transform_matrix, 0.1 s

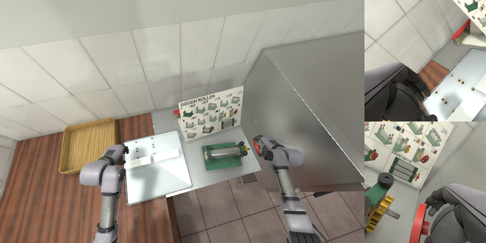R 471 -455 114, -1 3 -100, 100 2 0, 75, tips 14 0 124, 25 93 125, 5 87 125, -11 40 64, -27 38 58. L 390 291 218, 0 0 -100, -100 0 0, 33, tips 15 -23 124, 23 -71 126, 5 -71 126, -11 -40 66, -27 -37 59. Base. Head 0 63. Camera 223 0 939, 45 0 -89, 0 -100 0
right matrix: -0.017 1.000 -0.005 0.471 0.999 0.018 0.034 -0.455 0.034 -0.005 -0.999 0.114; gripper: 0.075; thumb: 0.014 0.000 0.124; index: 0.025 0.093 0.125; middle: 0.005 0.087 0.125; ring: -0.011 0.040 0.064; little: -0.027 0.038 0.058
left matrix: 0.002 -1.000 -0.003 0.390 -1.000 -0.002 -0.001 0.291 0.001 0.003 -1.000 0.218; gripper: 0.033; thumb: 0.015 -0.023 0.124; index: 0.023 -0.071 0.126; middle: 0.005 -0.071 0.126; ring: -0.011 -0.040 0.066; little: -0.027 -0.037 0.059
base: 0.000 0.000 0.000
head: -0.001 1.099

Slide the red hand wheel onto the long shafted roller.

right matrix: -0.017 1.000 -0.014 0.470 0.994 0.018 0.104 -0.451 0.104 -0.012 -0.995 0.113; gripper: 0.071; thumb: 0.014 0.002 0.124; index: 0.025 0.090 0.125; little: -0.027 0.038 0.057
left middle: 0.005 -0.071 0.125; ring: -0.012 -0.041 0.065; little: -0.027 -0.038 0.059
